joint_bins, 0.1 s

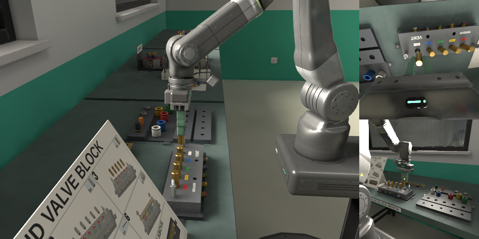R joints -20 29 96 6 54 16, 487 104 940, 0 9 -100, 1 100 9, 17. Torso joints 432. Base. Camera 413 902 1316, 9 -91 -40, -100 -9 -1

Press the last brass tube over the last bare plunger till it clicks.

128 128 128 128 127 128 1 128 128 128 128
